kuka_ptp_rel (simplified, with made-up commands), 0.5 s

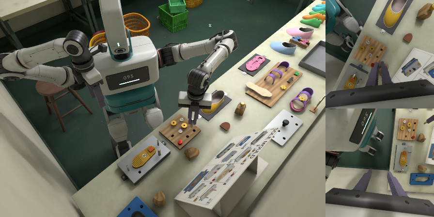R joints 150 36 -99 99 -37 108 -43, 299 -149 309, 0 0 -100, 94 35 0, 57. L joints 130 44 -110 102 119 -93 27, 425 214 149, 0 0 -100, 44 90 0, 11. Torso joints 208. Base. Camera 940 -72 954, -61 18 -77, 32 95 -4

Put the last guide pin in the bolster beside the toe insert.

R: PTP_REL {A1 0.05, A2 0.14, A3 0.03, A4 0.09, A5 0.02, A6 0.07, A7 0.01}
L: PTP_REL {A1 -0.02, A2 -0.10, A3 0.03, A4 -0.06, A5 0.01, A6 0.01, A7 0.04}
L: GRIP(0.0)
SET_base({forward 41.3, left -5.6, turn_left -14.86})
